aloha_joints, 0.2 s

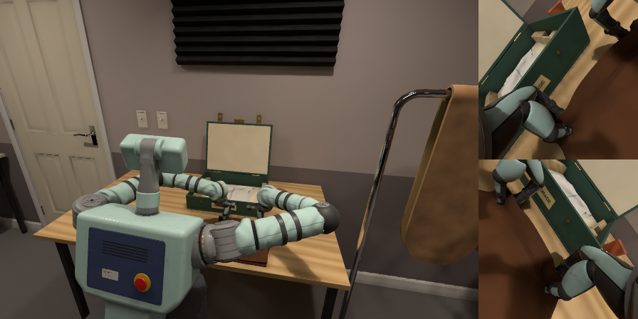R joints 81 91 -70 122 94 -66 59, 507 -284 25, -20 -5 -98, 94 27 -20, 4, tips 13 22 105, 17 38 104, 5 38 106. L joints 108 19 -81 88 94 -98 120, 512 -115 19, -19 2 -98, -98 8 19, 6, tips 12 -20 105, 19 -39 104, 3 -39 106. Torso joints 119. Base. Camera -382 -394 703, 90 22 -37, 24 -97 1
[1.877, 0.339, -1.410, 1.537, 1.636, -1.715, 2.093, 0.07, 0.012, -0.020, 0.105, 0.019, -0.039, 0.104, 0.003, -0.039, 0.106, 1.420, 1.594, -1.227, 2.121, 1.632, -1.152, 1.029, 0.05, 0.013, 0.022, 0.105, 0.017, 0.038, 0.104, 0.005, 0.038, 0.106, 0.119, 0.000, 0.000, 0.000]

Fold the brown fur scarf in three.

[1.876, 0.339, -1.411, 1.537, 1.635, -1.715, 2.093, 0.00, 0.014, -0.046, 0.097, 0.015, -0.025, 0.097, 0.004, -0.030, 0.101, 1.418, 1.593, -1.227, 2.121, 1.629, -1.150, 1.031, 0.28, 0.012, 0.017, 0.104, 0.018, 0.060, 0.106, 0.004, 0.061, 0.107, 0.119, 0.000, 0.000, 0.000]
